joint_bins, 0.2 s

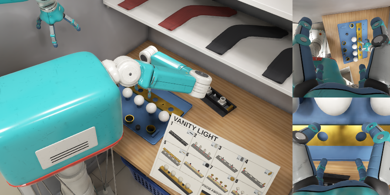R joints -30 62 11 124 60 -87 42, 208 -501 67, -1 -1 -100, 90 -43 -1, 100, tips 0 -57 123, 56 0 123, 0 57 123, -57 0 124. L joints 155 22 -92 88 136 -67 -122, 272 -140 510, 32 -19 -93, 78 -50 37, 126, tips 0 73 123, 73 0 123, 0 -73 123, -73 0 123. Torso joints 557. Base. Camera -698 70 1157, 58 -36 -73, -51 -86 2

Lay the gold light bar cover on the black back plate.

132 123 117 121 119 135 126 204 128 128 128 128 128 128 128 128 128 128 128 128 128 128 128 128 128 128 128 255 128 128 128 128 128 128 128 128 128 128 128 128 128 128 128 128
